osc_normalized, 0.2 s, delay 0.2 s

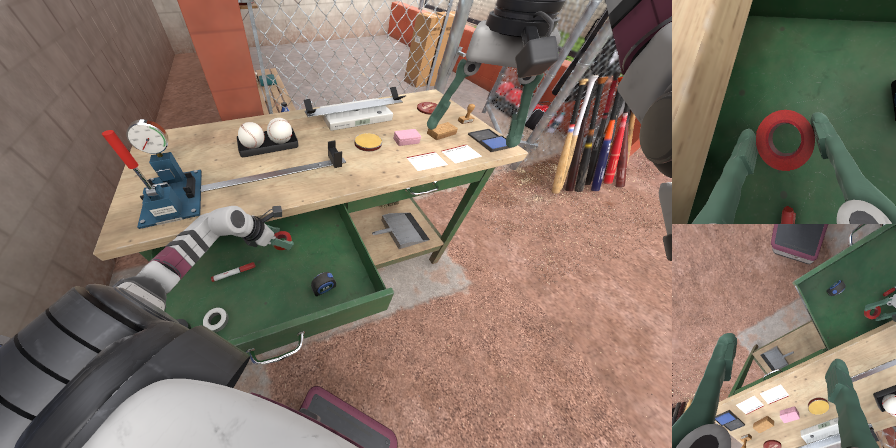R 527 6 519, 0 0 -100, 0 100 0, 100. L 456 398 88, 52 -19 -83, -35 -94 0, 60. Camera 119 35 708, 58 29 -76, 45 -89 0

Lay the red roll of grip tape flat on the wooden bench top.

[0.000, -0.001, 0.000, 0.000, 0.000, 0.000, -1.00, 0.066, 0.051, 0.269, 0.009, -0.002, 0.032, -0.01]
